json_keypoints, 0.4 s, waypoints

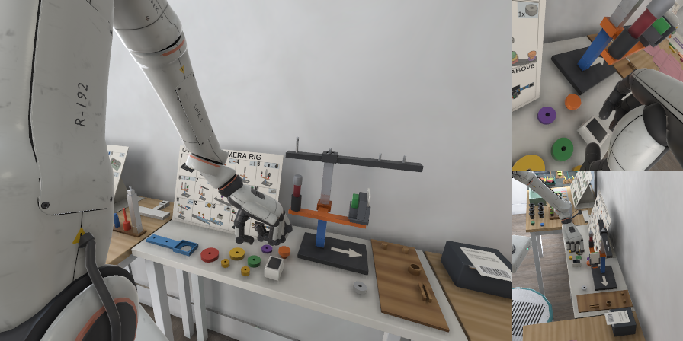R 503 129 81, 0 -1 -100, 65 -76 1, 27, tips 24 33 155, 23 101 157, 9 62 106, -14 57 94, -30 56 85. Camera 74 -211 481, 72 62 -31, 65 -76 1
{"arm": {"points": [503.2, 129.6, 201.2, 487.6, 146.3, 81.1, 518.2, 110.8, 81.3], "thumb": [23.8, 33.1, 155.2], "index": [23.2, 100.7, 156.7], "middle": [9.2, 62.1, 105.6], "ring": [-14.0, 57.1, 93.8], "little": [-30.1, 55.6, 84.8]}}

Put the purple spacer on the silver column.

{"arm": {"points": [574.8, 169.1, 148.2, 559.0, 186.1, 28.2, 589.7, 151.2, 28.2], "thumb": [24.4, 32.7, 155.1], "index": [23.0, 100.8, 156.6], "middle": [9.2, 62.1, 105.7], "ring": [-14.1, 57.1, 93.2], "little": [-29.7, 55.5, 84.6]}}
